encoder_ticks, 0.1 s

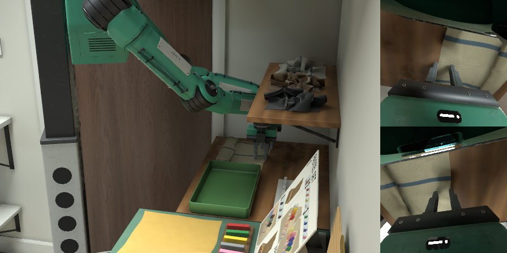R joints 42 -5 -58 42 34 -73 -28, 620 17 819, 0 0 -100, 93 -37 0, 28. L joints 37 -4 -20 41 9 -77 -94, 670 112 821, 1 0 -100, -93 36 -1, 30. Torso joints 882. Base. Camera 113 -1744 1629, 12 93 -35, 99 -13 -1
2523,1996,1390,2521,2432,1217,1726,28,2464,1998,1819,2516,2147,1177,975,30,882,0,0,2048

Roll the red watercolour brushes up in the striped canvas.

2522,1996,1390,2522,2432,1216,1726,28,2464,1998,1820,2516,2148,1176,975,27,882,0,0,2048
